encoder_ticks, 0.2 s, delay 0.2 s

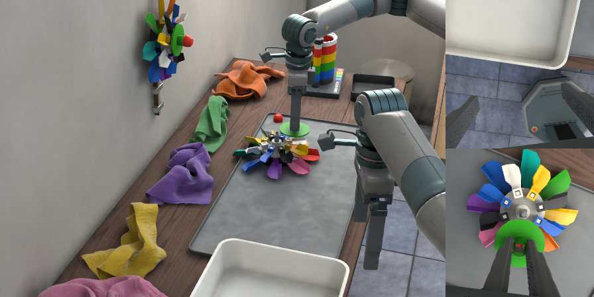R joints 105 61 -108 103 -84 84 44, 578 -409 114, 0 0 -100, -7 -100 0, 20. L joints 100 49 -80 122 -75 101 -105, 492 231 227, 0 0 -100, 0 -100 0, 128. Torso joints 621. Camera 720 1313 1048, 2 -86 -51, -100 -3 0
3245,2744,818,3219,1092,3002,2550,20,3185,2603,1136,3431,1191,3199,851,128,621

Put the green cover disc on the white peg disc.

3222,2693,828,3118,1100,2997,2490,0,3185,2603,1136,3431,1192,3199,851,128,621
